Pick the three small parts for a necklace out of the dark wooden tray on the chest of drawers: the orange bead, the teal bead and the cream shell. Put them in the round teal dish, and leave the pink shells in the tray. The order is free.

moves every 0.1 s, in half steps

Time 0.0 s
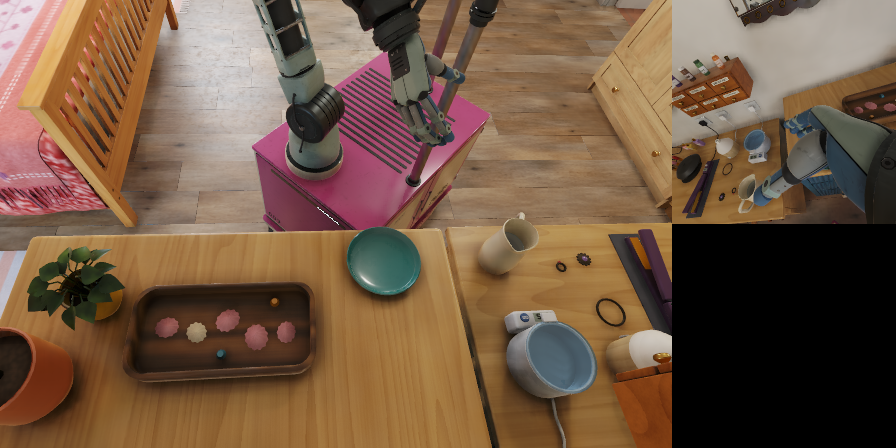C559 R547592353583555494475527407081t513490603i518589604m503590605r489590602l476588586e460583470

R502498501
Rm500499500
Ri498500500m500484499r500491501l500498501
Ri496500500m500463488r500464495l502480506
Ri496500500m501453468r502446473l505455497
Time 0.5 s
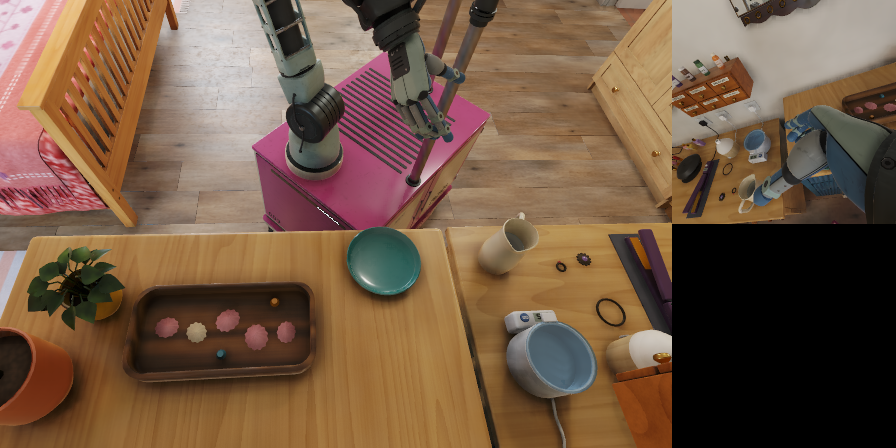C559 R547592353583555494475527407073t513490603i515589604m503562599r489566601l477576590e460583470

Ri497500500m502464463r502456456l506448473
Rm501484473l503467461
Rm501496488l502489470
Rm500499494l500500486
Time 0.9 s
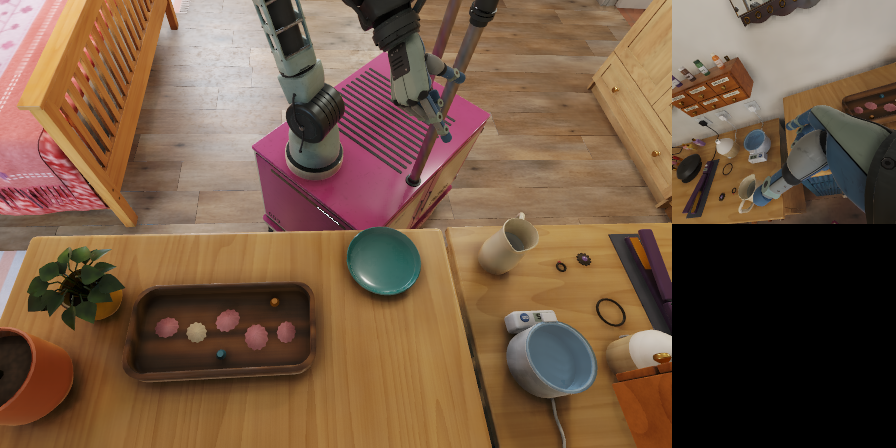C559 R547592353583555494475527407061t513489603i513589604m505537566r491533560l482532554e460583470

R502500501t500501500m500500496r500501495l501501495
R492504493499502502500t500508501i500492501r500501496
R478510483501506503500t500511498i500489497
R463518472503512506500t500514492i500487491
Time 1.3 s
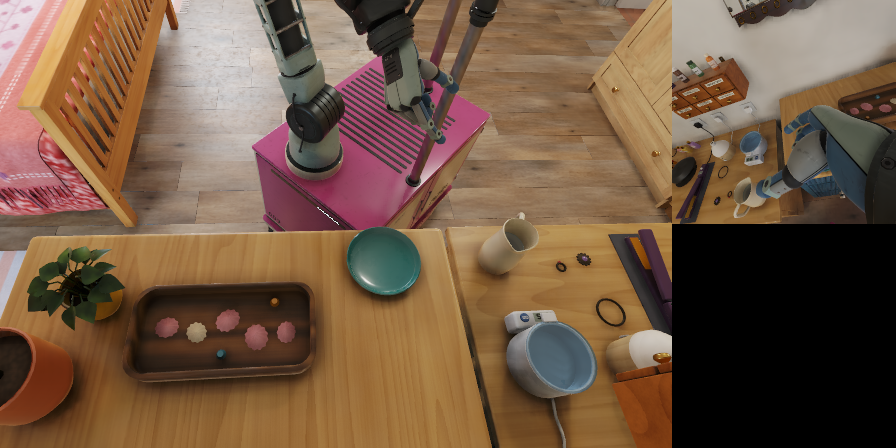C559 R543594351582557491472527408046t513499603i513578603m505537563r491534556l482533550e460583470

R450524462504516509500t500513487i500488487
R441526455504520509500t500510489i500490490e522494499
R432530450505526512500t500510493i500490495e530490496
R430532449508530514500t500506499i500499500e542488494
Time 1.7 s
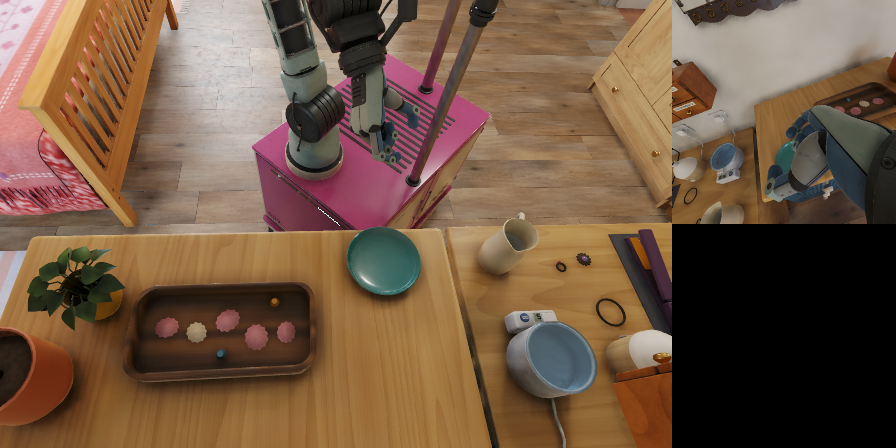C559 R529601340575564480454528415025t513513591i513565592m505537563r491534556l482533550e465581470

R432532450507534516500t500508498i501492498m500500499r500500499l500500499e550486489
R438530451507534516500t501503500i501496500m501500500r501500500l500499500e550486485
R441528455507532516500r501500500e550488478
R442528456507532516500r500500501e550488473
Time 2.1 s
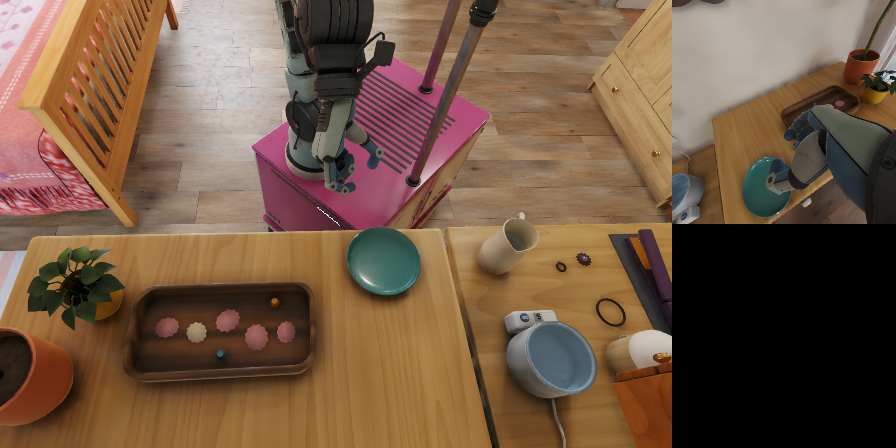C559 R514608329561573468432526431019t514517591i514561592m506537562r492534555l482532550e476578466

R444526457507532516500t500501499i501495498r499500500l500500499e548490468
R444526457507532516500t500510497i501488495m500500497r499500498l500500498e545492461
R444528457507534516500t500501500i500501500m499500500r500500499l500501500
R447528456507534516500t500498501i499505502
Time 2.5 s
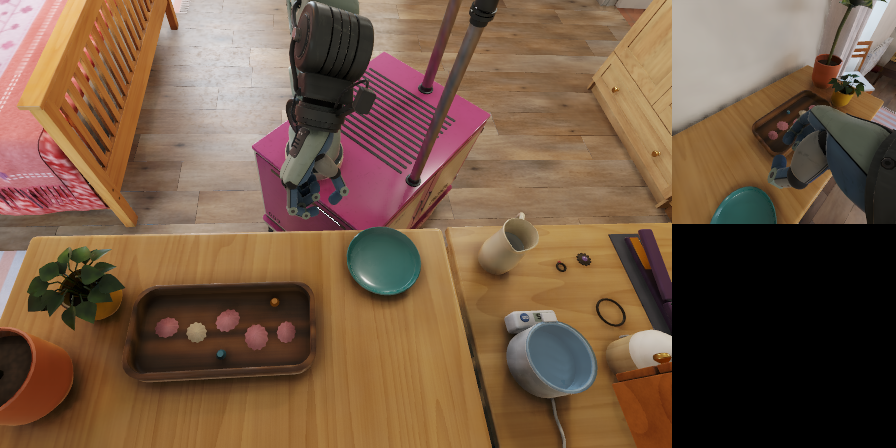C559 R501614319543581459415521451012t514522590i515556590m505537561r492534555l482533549e486576458

R447530456507532516500t500495501r500500501
R445532455507532516500
R442534456507532516500
R440538452507532516500
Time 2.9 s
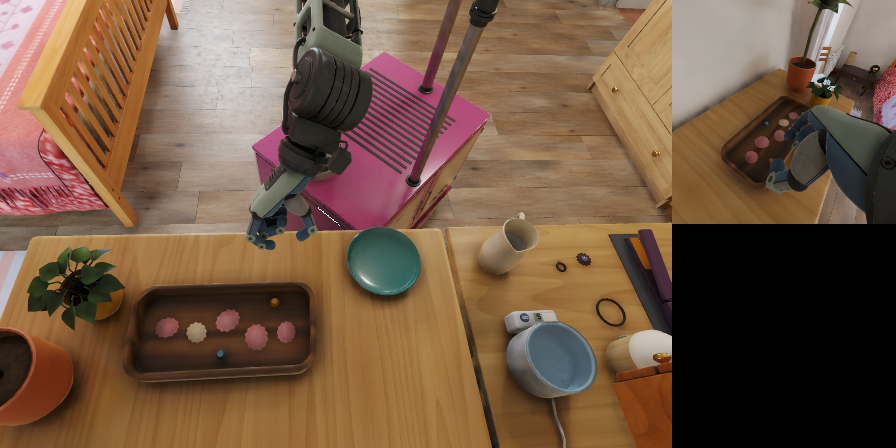C559 R488622309523587456404512474018t514518590i514560592m505537562r492534555l482533550e496576445

R438544451507532516500
R437550448507532516500
R436556450506530513500
R443556454505522512500e542524418
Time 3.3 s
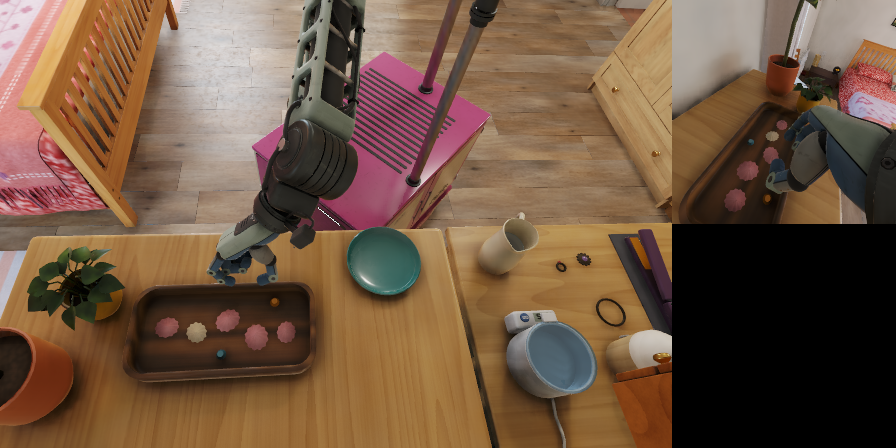C559 R473634297505591458400503497018t514518590i514560592m505537562r492534555l482533550e505579427

R448556459504518509500
R455548465501510505500
R457544471
R469534478
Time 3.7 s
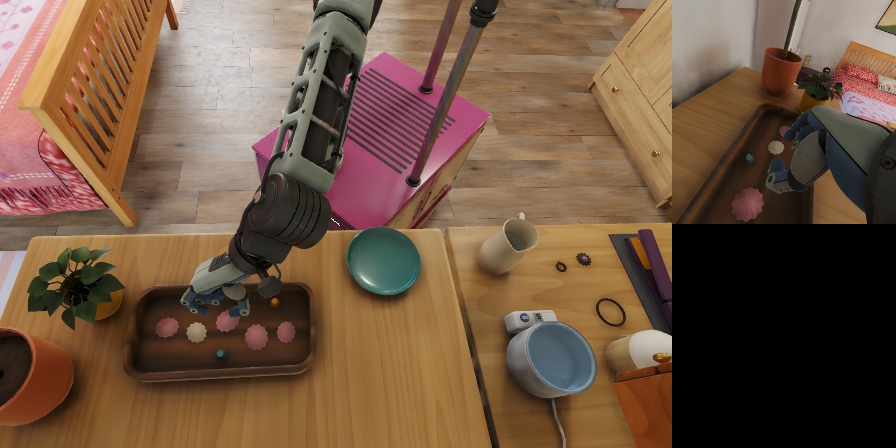C559 R463645290499591459400500503018t514518590i514560592m505537562r492534555l482533550e510584413

R478526483
R486514492
R495506497
R500500500500502500500
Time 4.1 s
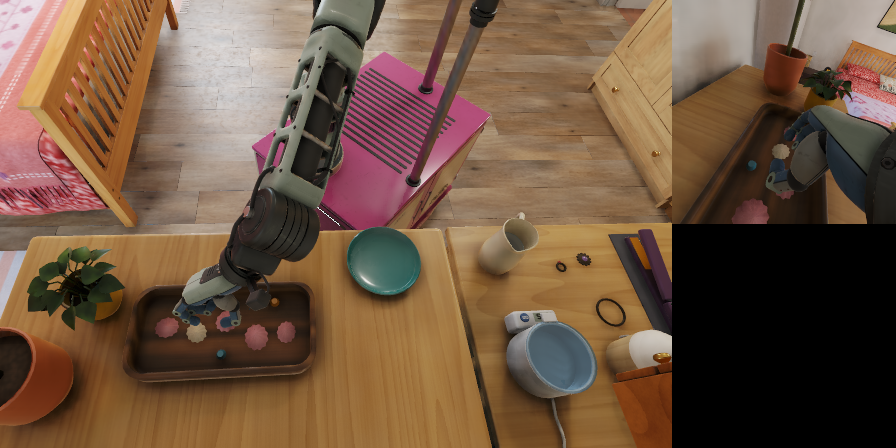C559 R460648288499591459400500503018t514518590i514560592m505537562r492534555l482533550e510586409

hold
hold
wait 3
R500494504
hold
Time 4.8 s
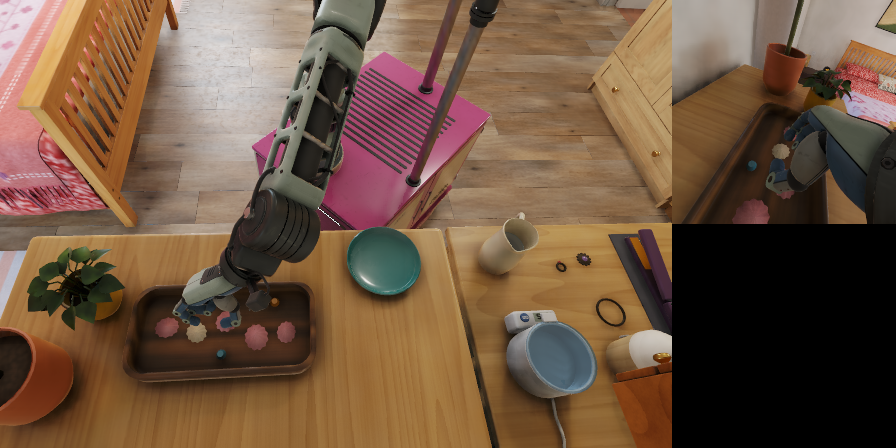C559 R460648288499591459400500503018t514518590i514560592m505537562r492534555l482533550e510586409

hold
R503500499
R506512490500498500500
R507524479
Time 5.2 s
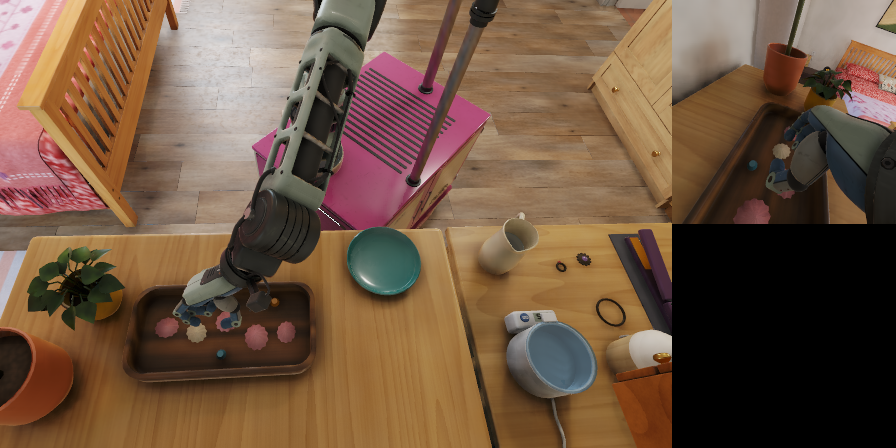C559 R461649287499591459400500503018t514518590i514560592m505537562r492534555l482533550e510586408

R507534472500498500500
R508536470
R507536476
R506534485
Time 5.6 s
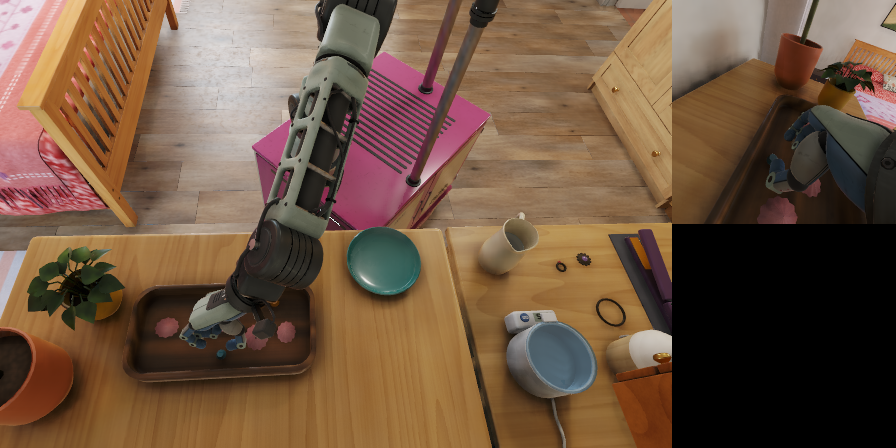C559 R462657281499591460400500502018t514518590i514560592m505537562r492534555l482533550e512590401

R503526495
R502518501
R501508503
hold
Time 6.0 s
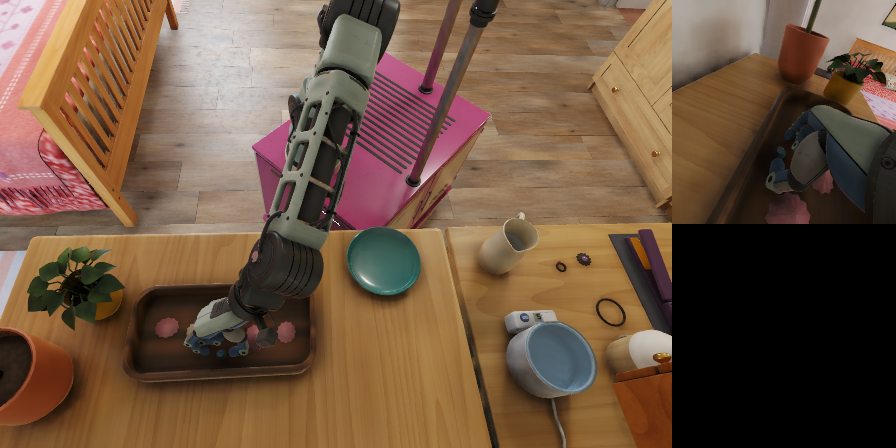C559 R463662280499591460400500502018t514518590i514560592m505537562r492534555l482533550e513591399

hold
hold
R502500501
R503504499
R503506499
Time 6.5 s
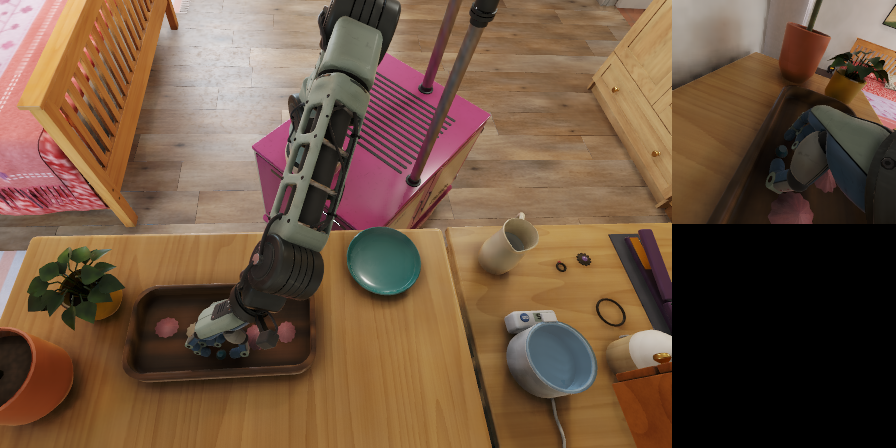C559 R463663279499591459400500502018t514518590i514560592m505537562r492534555l482533550e513591398

R502508501
R502510501
R501510503
R501496503
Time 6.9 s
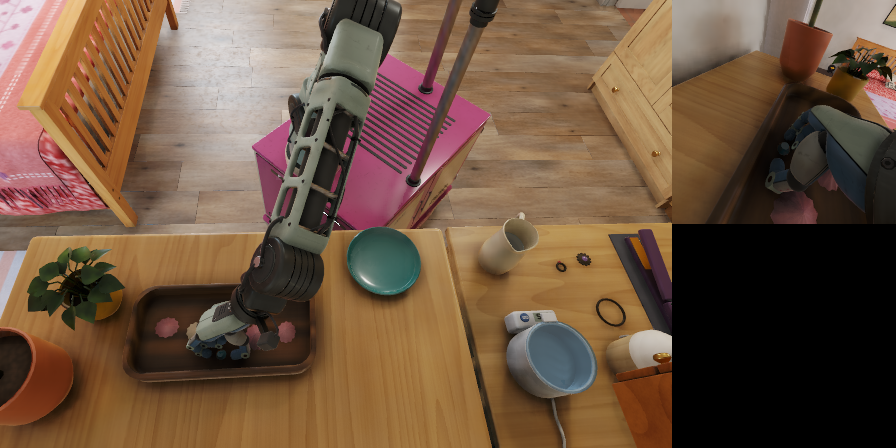C559 R463665279499591459400500502018t514518590i514560591m505537562r492534555l482533550e514592398

Ri500501501
hold
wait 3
Rt500502500i500497500
Rt500505500i500495500
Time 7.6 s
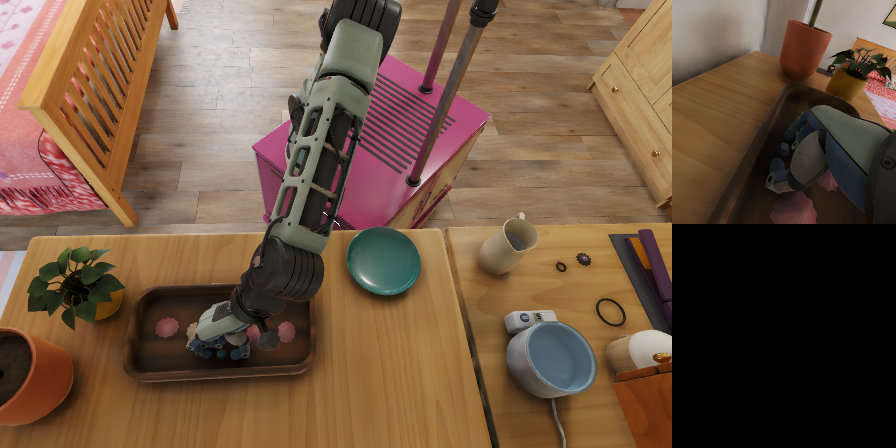C559 R463664279499591459400500502017t514518590i514560592m505537562r492534555l482533550e514592398

Ri500495500
Ri500495500
Rt500502500i500495500
Rt500502500i500495500
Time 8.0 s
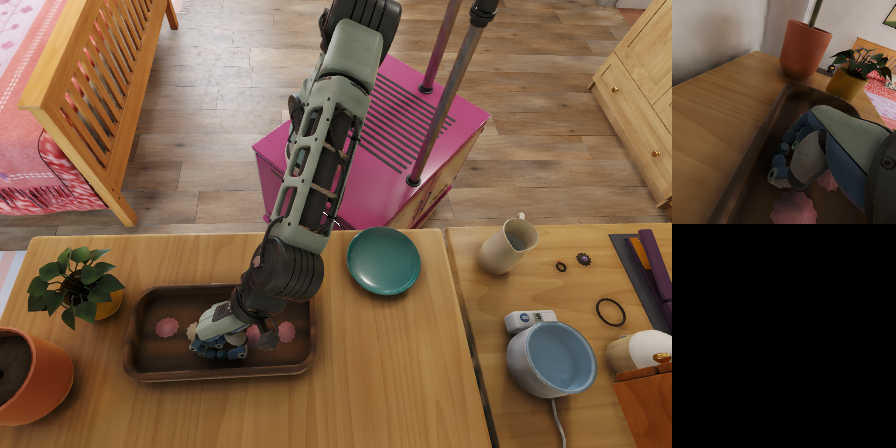C559 R463664279499591459400500502010t514523590i515554592m505537562r492534555l482533550e514592398

Rt501502500i501495500
Rt501503500i501494500
Rt500503500i501494499
R502500501t500501499i500498498
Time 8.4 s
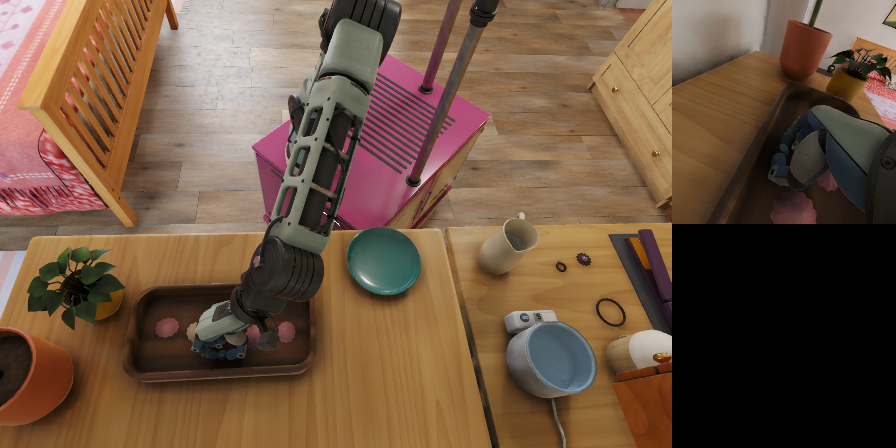C559 R463664279499591459400500502006t515524591i515550593m505537562r492534555l482533550e514592398

R502502501t500502498i501497497m500500497r500500498l500500498
R501504503i500498498
Rt500504499i500496499r500500497
R499502502m500500497l501500498
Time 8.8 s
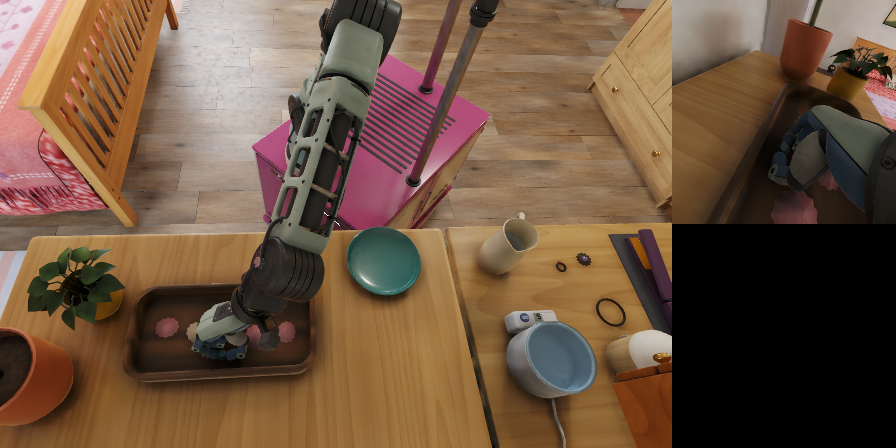C559 R463665279499591459400500502005t515525590i515549591m505537559r492533553l482533548e514592398

hold
Rm500500497r500500498l501500498
hold
hold
R499488502
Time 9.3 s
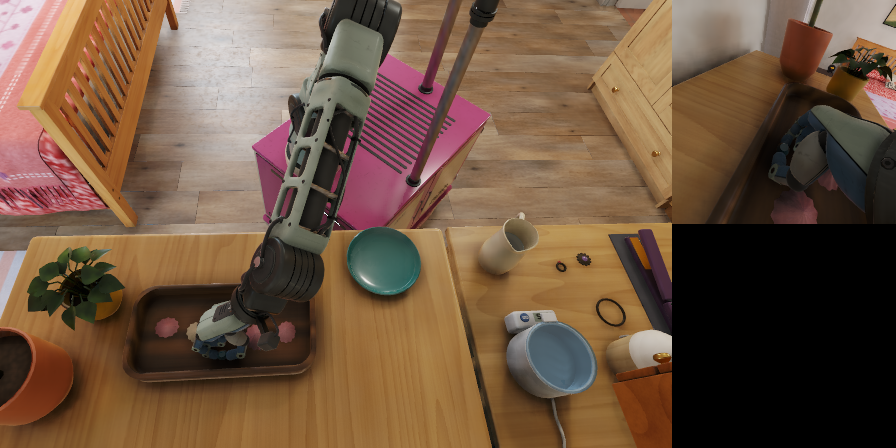C559 R463665279499591459400500502005t515525590i515549591m505537556r492533551l482533546e514592398

R501468503500498500500r500501499l500501499
R508446507
R518436513497496501500
R544442528497490501500
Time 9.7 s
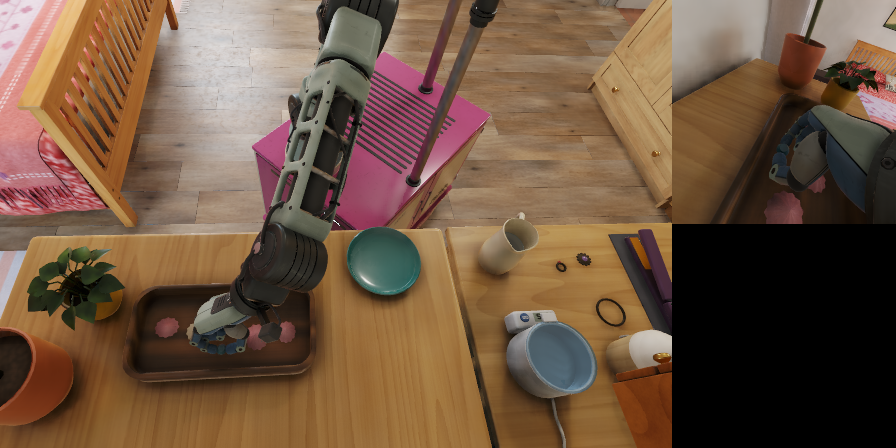C559 R465655280500591459400500500005t515525590i515549592m505537556r492534550l482534545e513589402

R567456543498482499500
R583470552497474498500
R590484556497470498500
R591494559496468500500
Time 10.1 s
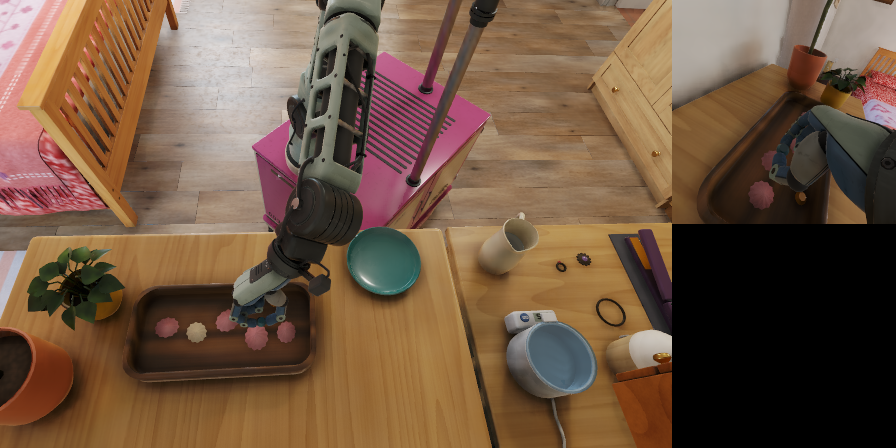C559 R482649290508590458402500482005t514525590i515549592m505537556r492534550l482534545e510582419

R592498557494466499500
R592500557495464497500
R594502558497462498500
R592504557497464498500
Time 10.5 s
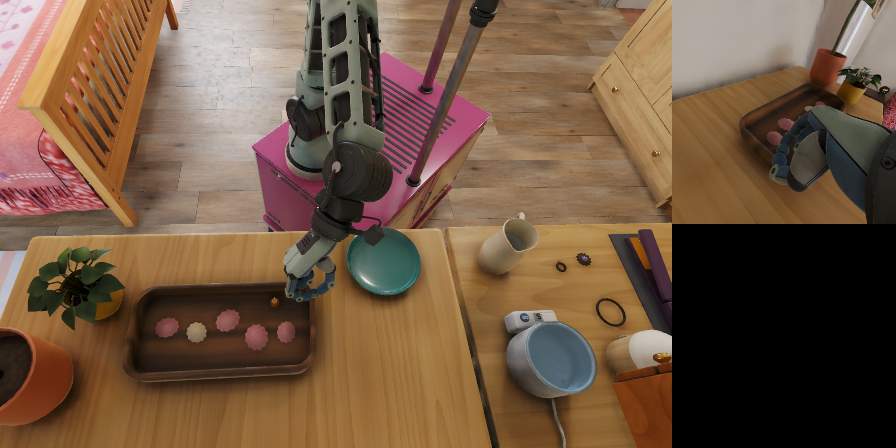C559 R502649302520588458410500457005t514525590i515549592m505537556r492534550l482534545e504578435

R590506556497466498500
R588512555497470498500
R588518552497474498500
R577524546497480498500
